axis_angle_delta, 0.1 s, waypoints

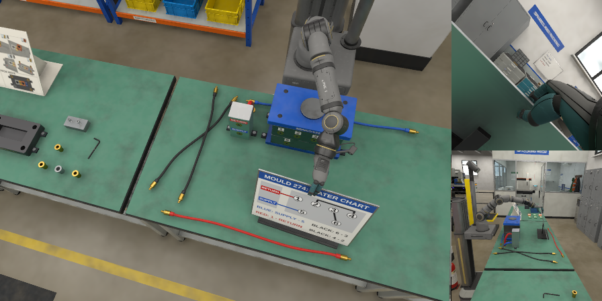R 724 81 267, 42 -6 -90, 89 -13 43, 1, tips 12 32 104, 17 44 105, 3 46 105. Base. Camera 1066 -46 1268, -38 -16 -91, -25 97 -7

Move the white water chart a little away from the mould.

position: -0.1 0.0 0.0; rotation: 0.42 0.24 -0.88 0.4; gripper: 0.4; thumb: 0.1 -0.2 0.0; index: 0.2 0.2 0.0; middle: 0.0 0.3 0.0
base: 0.0 0.0 -0.1
